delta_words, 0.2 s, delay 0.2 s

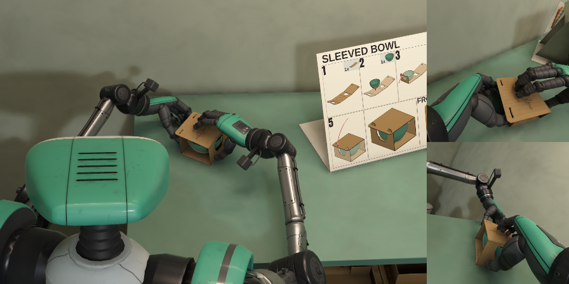R -6 1129 1213, -55 77 32, -53 -62 58, 79, tips 15 1 124, 20 95 126, 4 94 125, -12 92 121, -27 88 109. L -67 1142 1267, 58 75 -32, -42 -6 -91, 61, tips 14 -8 125, 21 -83 125, 4 -84 125, -12 -85 122, -28 -87 109. Base. Camera 1176, 0 68 73, 100 -1 0

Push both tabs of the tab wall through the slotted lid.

R left 1 down 1 tipaway 0 close 1t501500500m500499500r500499500l499503498 L right 3 near 2 tipaway 0 close 1t503498500i501499500m500500500r500501500l500500500 B500500500
